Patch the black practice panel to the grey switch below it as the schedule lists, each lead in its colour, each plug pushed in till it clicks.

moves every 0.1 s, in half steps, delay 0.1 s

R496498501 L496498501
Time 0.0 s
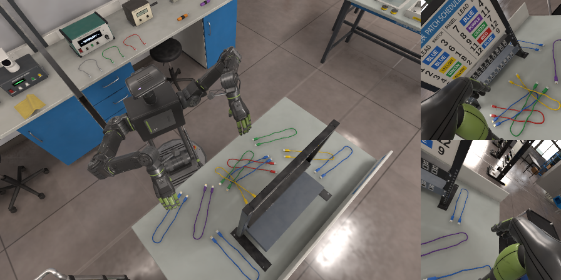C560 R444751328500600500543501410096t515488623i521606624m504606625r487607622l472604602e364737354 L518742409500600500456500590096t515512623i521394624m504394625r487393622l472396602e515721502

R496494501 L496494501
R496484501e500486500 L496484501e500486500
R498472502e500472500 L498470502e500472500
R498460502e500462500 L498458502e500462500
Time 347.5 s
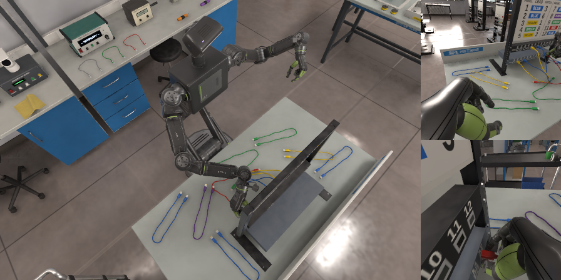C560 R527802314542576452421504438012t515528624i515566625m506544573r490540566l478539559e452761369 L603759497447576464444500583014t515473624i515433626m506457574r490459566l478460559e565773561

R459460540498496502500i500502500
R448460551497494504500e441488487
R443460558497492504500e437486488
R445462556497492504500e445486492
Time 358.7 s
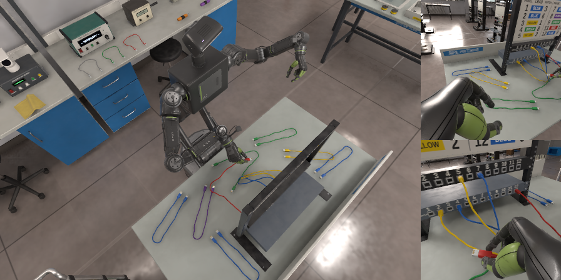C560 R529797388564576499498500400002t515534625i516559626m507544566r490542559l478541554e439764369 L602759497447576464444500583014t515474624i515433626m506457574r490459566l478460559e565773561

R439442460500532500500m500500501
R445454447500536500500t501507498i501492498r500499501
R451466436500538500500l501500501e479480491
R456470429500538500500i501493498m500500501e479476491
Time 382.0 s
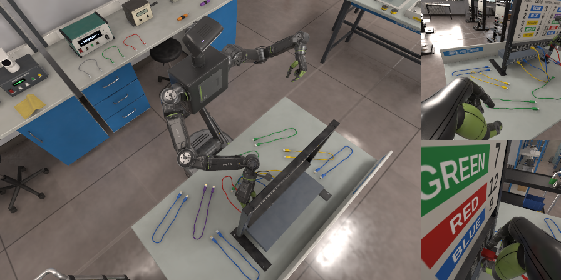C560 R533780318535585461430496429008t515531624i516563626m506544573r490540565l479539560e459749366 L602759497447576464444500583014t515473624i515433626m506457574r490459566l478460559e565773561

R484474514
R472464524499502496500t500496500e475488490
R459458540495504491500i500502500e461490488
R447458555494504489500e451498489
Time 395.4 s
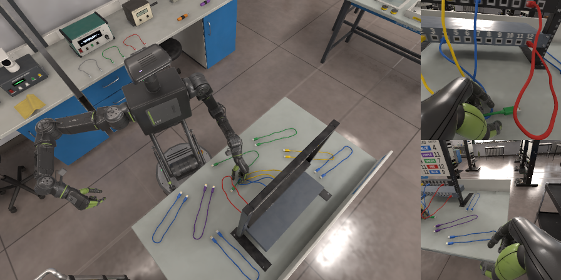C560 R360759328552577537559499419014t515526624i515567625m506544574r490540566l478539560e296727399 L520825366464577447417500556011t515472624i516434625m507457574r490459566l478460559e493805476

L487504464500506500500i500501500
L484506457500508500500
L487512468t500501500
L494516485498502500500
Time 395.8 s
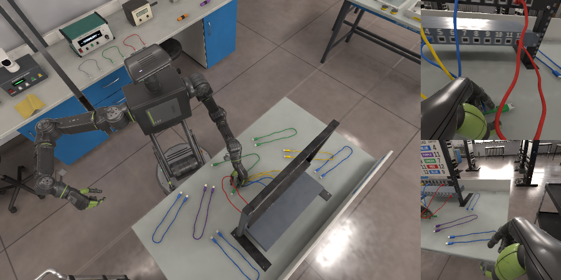C560 R360759328552577537559500419014t515526624i515567625m506544574r490540566l478539560e296727399 L516827358461577449420500560011t515472624i516435625m506456574r490460566l478460559e493806470

L499516496
L502514502l501501500
Lr499499500
L500508502
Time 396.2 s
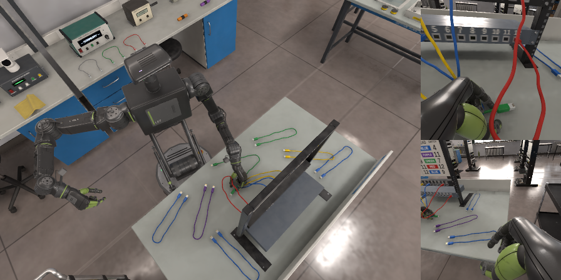C560 R360759328552577537559499419014t515526624i515567625m506544574r490540566l478539560e296727399 L516828357462576448420501560011t516471624i516435625m506456574r490460566l479461559e493806469

hold
Ll500500501
Lt498501501r500500499
L500506500
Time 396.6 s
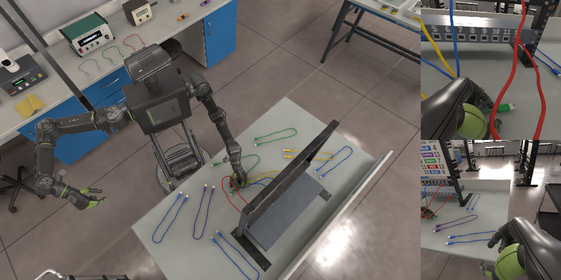C560 R360759328552577537559499419014t515526624i515567625m506544574r490540566l478539560e296727399 L516828357462577448420501560010t516471624i516435625m506456574r490459566l479461560e493806469

L503502492t497501501
L506498485t497501500
L501498480
L493498479r501500500
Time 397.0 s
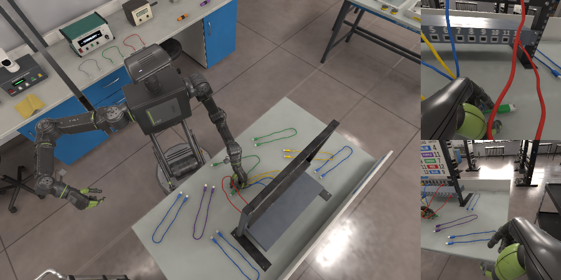C560 R360759328552577537559500419014t515526624i515567625m506544574r490540566l478539560e296727399 L516828355461577449420500560011t514472625i516435625m506456574r490460566l479461560e493806467

L491500482
L490504486l500500499
L495506493t501500500
hold
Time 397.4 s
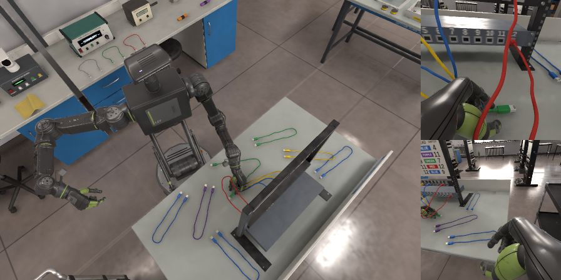C560 R360759328552577537559499419014t515526624i515567625m506544574r490540566l478539560e296727399 L515828352462576448420501560011t515471624i516435625m506456574r491459566l479461559e492806464

L500506500
Lr499500500
Ll501499500
Lr499501500
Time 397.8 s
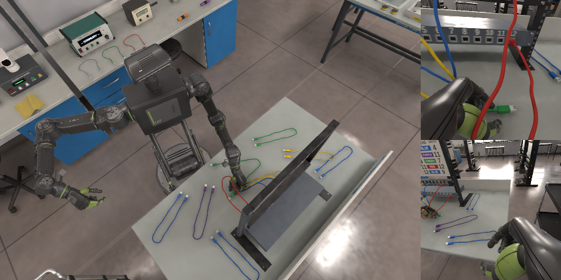C560 R360759328552577537559499419014t515526624i515567625m506544574r490540566l478539560e296727399 L515828352462576448420501560011t516471625i516435625m506456574r490460566l479461559e492806464

hold
L501500494t498501500
L502496488l500500501
L499496482
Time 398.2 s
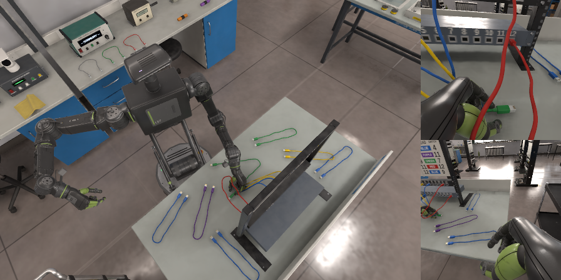C560 R360759328552577537559499419014t515526624i515567625m506544574r490540566l478539560e296727399 L515828350462577449420500560011t515472624i516435625m506456574r490460566l479460559e492806462

L493498481
L491500482t501500500e504500486
L492502489r500499500e511498492
L497504495
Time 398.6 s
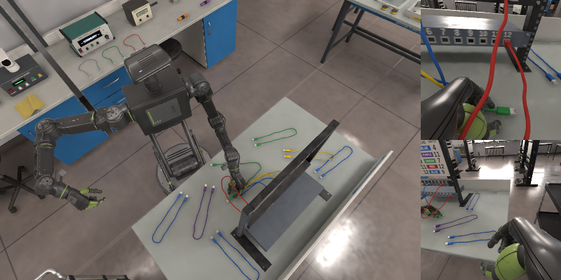C560 R360759328552577537559500419014t515526624i515567625m506544574r490540566l478539560e296727399 L513828346461577448420500560011t515472624i516435625m506456574r490460566l479461560e492806459

L500504500l501501500
L500504500t499500500
hold
hold
Lt498500500
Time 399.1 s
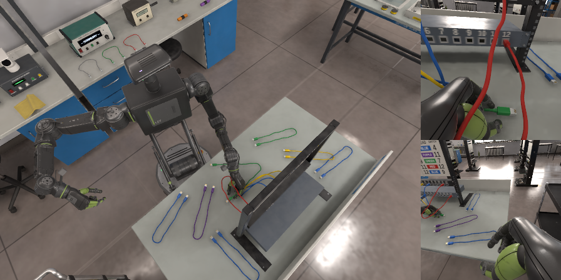C560 R360759328552577537559499419014t515526624i515567625m506544574r490540566l478539560e296727399 L513828346461576448420500560011t516472624i516435625m506456574r490460566l479461560e493806459

L498500498
L496496489
L496494487t499495500i500505500
Ll500499500
Lt500495500i500505500
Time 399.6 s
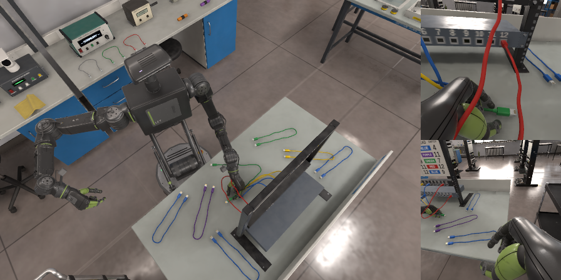C560 R360759328552577537559500419014t515526624i515567625m506544574r490540566l478539560e296727399 L512828344461577449420500560008t515470624i516437626m506456574r490460566l479461560e492806457

L500498502t500495500i500506500
Lt500496500
Lt500498499i500503499
Lt501493498i501508497m500500498r500500498l500500498
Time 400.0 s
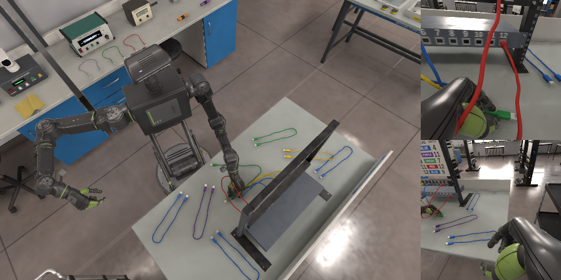C560 R360759328552577537559500419014t515526624i515567625m506544574r490540566l478539560e296727399 L512828344461577448420500560000t515465625i516442626m506456574r490460566l479461560e492806457

Lt500498500i500502500m501500500r501500500l500501500
L502500500t500498500
L502504502t501500500m500500501r500500501
L502508502t501495499i501506498m500500499r500500499l500499499
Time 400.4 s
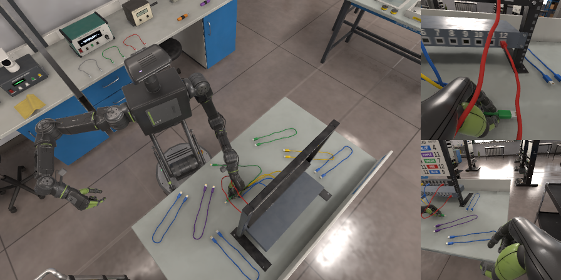C560 R360759328552577537559500419014t515526624i515567625m506544574r490540566l478539560e296727399 L512828344461576448420500560000t514463624i516443626m507457574r491460566l479461560e492806457

L500510502t501500500i500501499m499500500r499500500l500499500e512498504
L500512502e514496504
Lt499501501m500500501r500500501l501500501
L502510500
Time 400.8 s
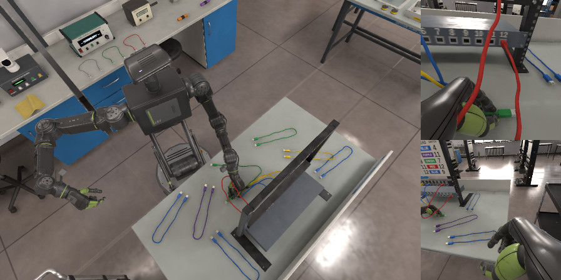C560 R360759328552577537559499419014t515526624i515567625m506544574r490540566l478539560e296727399 L512829344462576448420501560000t516461624i516443626m506456574r490460566l478461559e494806458

Li500501500
hold
Li500502499
L500510500t497502500
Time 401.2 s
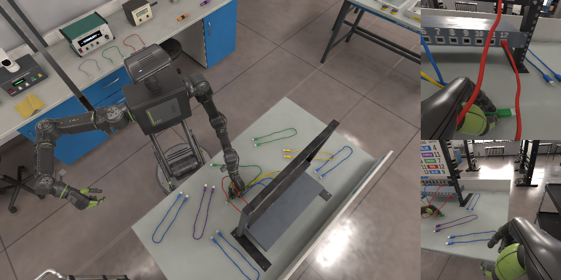C560 R360759328552577537559499419014t515526624i515567625m506544574r490540566l478539560e296727399 L512828344461576448420501560000t516461625i516443626m506456574r490460566l479461560e494806458

L500504500i500502499
L500502500
Li501503500
L500502502t497502501
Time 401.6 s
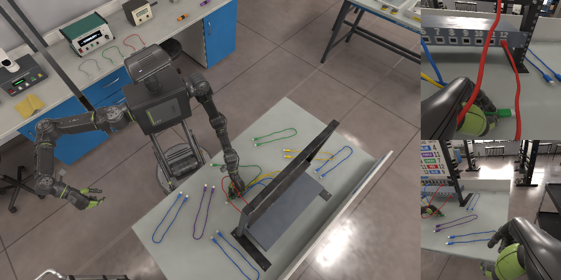C560 R360759328552577537559500419014t515526624i515567625m506544574r490540566l478539560e296727399 L512828344461576448420500560000t516462624i516443625m506456574r490460566l479461560e494806458

hold
Lt497502500i500503499
Lt497512500i499493499
Lt497516499i498489498
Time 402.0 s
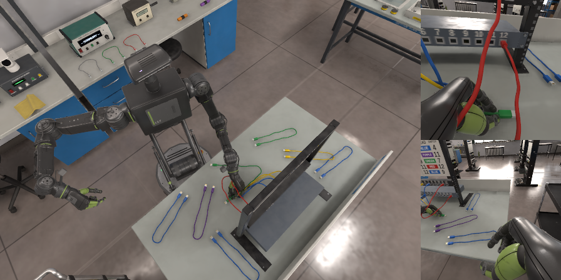C560 R360759328552577537559500419014t515526624i515567625m506544574r490540566l478539560e296727399 L512828344461576448420501560000t515462625i516444626m506456574r490460566l479461560e494806458

Lt497518499i498487498l500501499
Lt498514499i499492500
Lt498510500i500498501
hold
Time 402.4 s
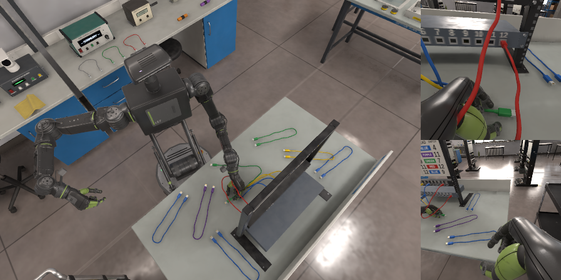C560 R360759328552577537559500419014t515526624i515567625m506544574r490540566l478539560e296727399 L512828344461576448420500560019t514478623i515431624m506456574r490460566l479462559e494806458

Lt499503501l500499501
Lt499501501
Lt499499501
Lt499498501
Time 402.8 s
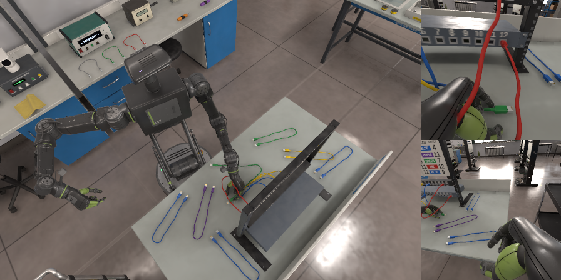C560 R360759328552577537559500419014t515526624i515567625m506544574r490540566l478539560e296727399 L512828344461576448420500560021t514480624i515432625m506456574r490460566l479461560e494806458

Lt499497501
Lt499496500
Lt499496500
Lt499495500
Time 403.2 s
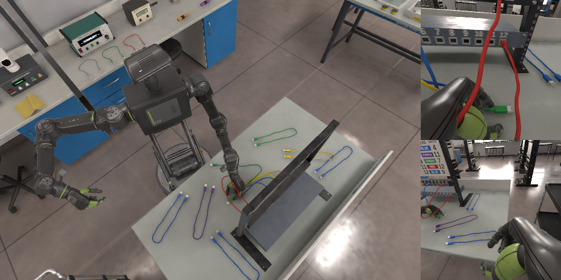C560 R360759328552577537559499419014t515526624i515567625m506544574r490540566l478539560e296727399 L512828344461576448420500560019t515478625i515432625m506456574r490460566l479461560e494806458

hold
Lt498495499
hold
hold
hold
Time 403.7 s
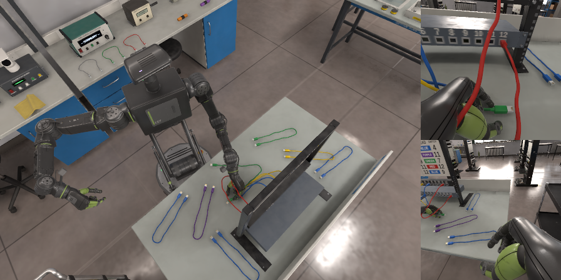C560 R360759328552577537559500419014t515526624i515567625m506544574r490540566l478539560e296727399 L512828344461576448420500560013t516473624i515432625m506456574r490460566l479461560e494806458

L502496502
L504488503t497499500
L507478509t499500500
L507470519t501502500
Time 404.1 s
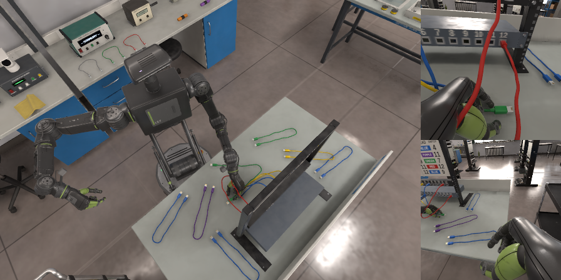C560 R360759328552577537559500419014t515526624i515567625m506544574r490540566l478539560e296727399 L512827345461576448420500560012t513472624i515432625m506456574r490460566l479461560e494806458

L509470532
L512474540
L511482534
L507490523
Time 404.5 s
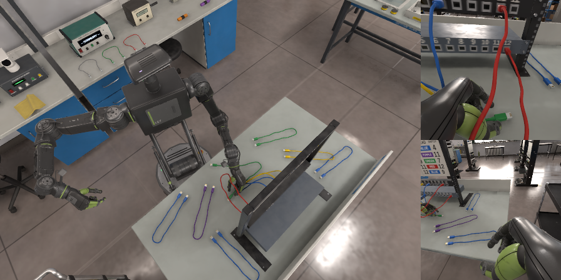C560 R360759328552577537559500419014t515526624i515567625m506544574r490540566l478539560e296727399 L514821351462577448420500560014t514474624i515432625m506456574r490460566l479461560e497805464

hold
L501498504
hold
hold
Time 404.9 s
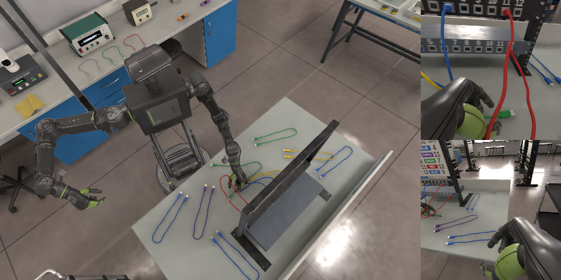C560 R360759328552577537559500419014t515526624i515567625m506544574r490540566l478539560e296727399 L514820353461577448420500560014t514474624i515432625m506456574r490460566l479461560e497805465

L502498500500502500500
L502498500500506500500
L502498500500510500500
L502500498500510500500
L502502498500510500500
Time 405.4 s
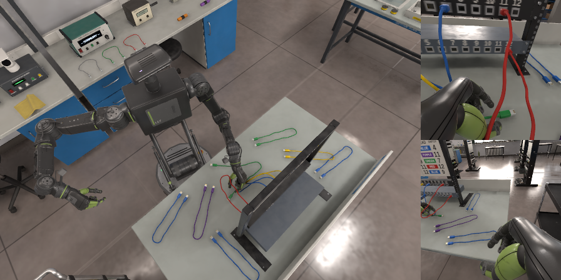C560 R360759328552577537559500419014t515526624i515567625m506544574r490540566l478539560e296727399 L514820353459577451423500564014t514474624i515432625m506456574r490460566l479461560e500804465

L500502500500508500500
hold
hold
hold
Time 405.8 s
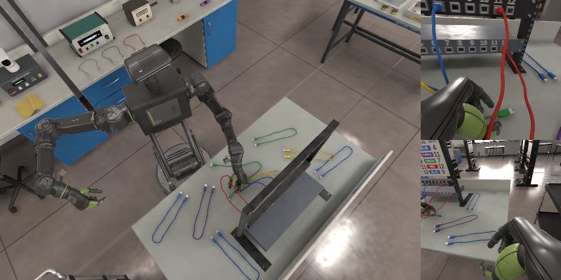C560 R360759328552577537559500419014t515526624i515567625m506544574r490540566l478539560e296727399 L514821353457577452426500568014t514474624i515432625m506456574r490460566l479461560e502803465

L499504492t501498500i500502500r500500499
L495510481t501493499i501507499m500500498r500500498l500500498
L488518472500502502500t501497500i500502500m499500500r500500499l500500499
L486522470t501492498i501508498m500500498r500500498l500500498
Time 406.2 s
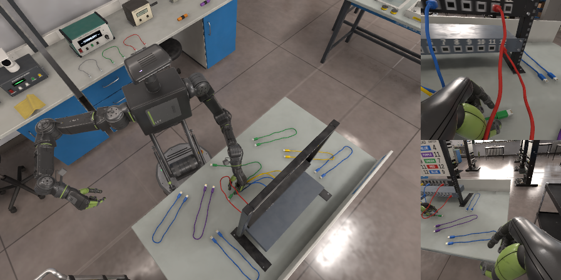C560 R360759328552577537559500419014t515526624i515567625m506544574r490540566l478539560e296727399 L513823349456577453427500568008t515469624i516437625m506457573r490460565l478461559e501804462

L491524478t499502501i499498501m500500501r500500501l501500501
L497522491
L500518500t499505501i499496501
L502512502500500500500
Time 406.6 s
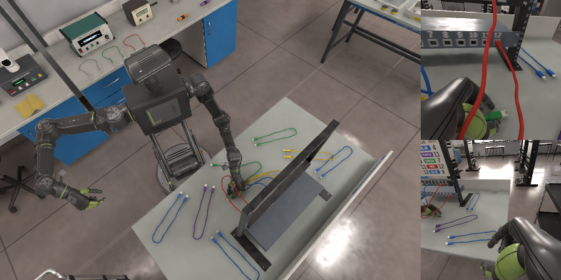C560 R360759328552577537559500419014t515526624i515567625m506544574r490540566l478539560e296727399 L511828346456576453427500568010t515471624i515435626m506457574r490460566l479461560e499804460

hold
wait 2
L502498502
L502496502t499496500i500504500
hold
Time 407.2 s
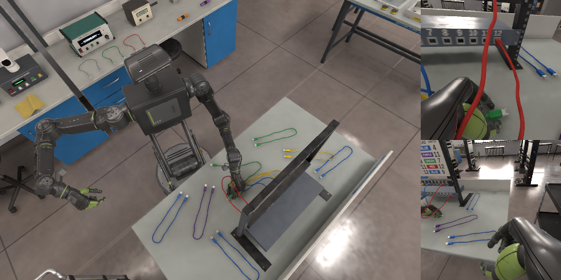C560 R360759328552577537559500419014t515526624i515567625m506544574r490540566l478539560e296727399 L512828346456577453427500568011t515472624i515435625m506457574r490460566l479461560e499804460

Lt500496500i500505500
Lt500496500i500505500
Li500505500
Lt500496500i500503500
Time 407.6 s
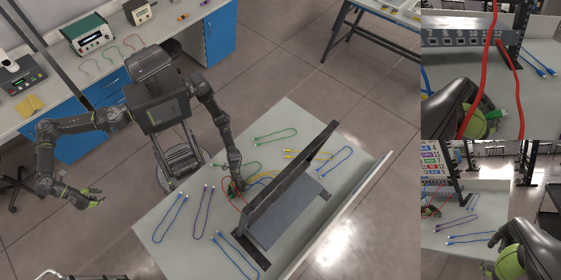C560 R360759328552577537559500419014t515526624i515567625m506544574r490540566l478539560e296727399 L512828346456577453427500568004t515467624i516440626m506457574r490460566l479461560e499804460

Lt501496499i501505498
Lt501492498i502509497m500500497r500500497l500500497
hold
L500502502t501492498i501509498m500500497r500500497
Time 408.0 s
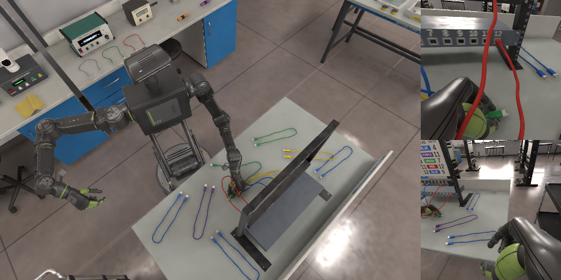C560 R360759328552577537559500419014t515526624i515567625m506544574r490540566l478539560e296727399 L512828346456577453427500568003t515467624i516442625m506456573r490460565l479461558e499804460

L500506502m500500497r500500497l500500498
L500510502m500500497r500500497l501500498
L500512502
Lt500491498m500500497r500500497l500499498
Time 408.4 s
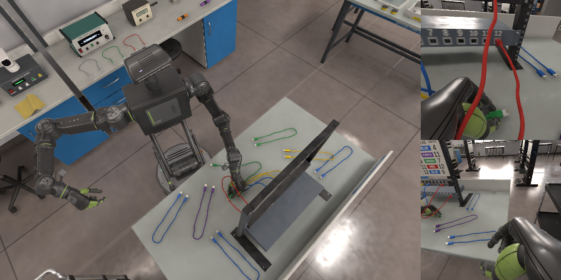C560 R360759328552577537559499419014t515526624i515567625m506544574r490540566l478539560e296727399 L512828346456576452427500568002t516467625i516442626m506456569r490460561l479461555e499804460

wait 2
Lm500500497r500499499l500499498
L500508500t500487496i502513495m500499498
L500504500t500482494i503518493m500499498r499499499
L500502500t501481494i504519493m500499499r499499499
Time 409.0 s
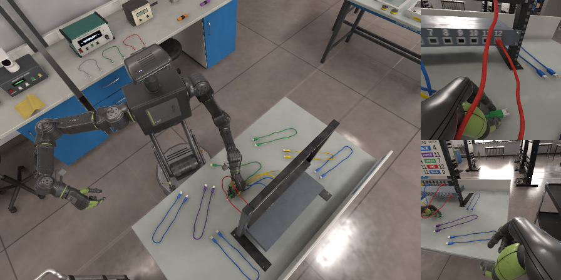C560 R360759328552577537559499419014t515526624i515567625m506544574r490540566l478539560e296727399 L512828346456576453427500568002t516466625i516443626m507455565r490459558l478459552e499804460

Li503518493m500500498r499499498l500499499
hold
hold
hold
